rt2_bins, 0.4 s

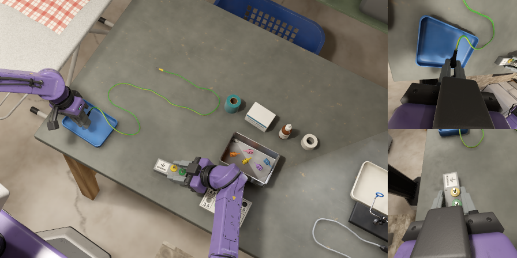R 519 -207 828, -15 76 -63, 98 20 0, 39. L 477 110 858, 7 -37 -93, 19 -91 37, 13. Camera 107 -397 2257, 36 14 -92, 55 -83 9

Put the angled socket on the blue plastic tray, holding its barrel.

0 128 128 128 128 128 128 59 128 128 128 128 128 128 255
